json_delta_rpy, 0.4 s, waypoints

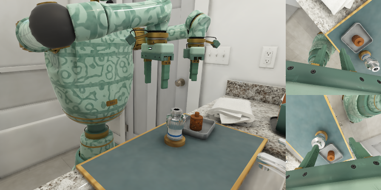R 411 -10 202, 0 0 -100, -97 23 0, 80. L 417 220 190, 0 0 -100, 64 -77 0, 36. Base. Camera 781 -445 323, -67 68 -28, 71 70 1

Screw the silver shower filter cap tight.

{"done": true}
